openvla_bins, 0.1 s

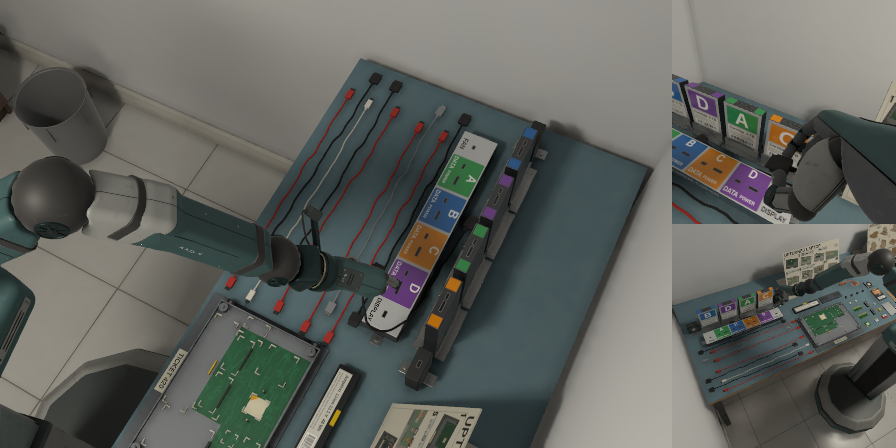R 70 86 1350, 27 0 96, 89 39 -25, 9, tips 17 30 107, 18 63 108, 7 45 63. Base. Camera 1431, -7 -44 -89

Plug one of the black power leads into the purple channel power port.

144 125 128 134 132 130 0 128 128 128 128 128 128 128 128 128 128 128 128
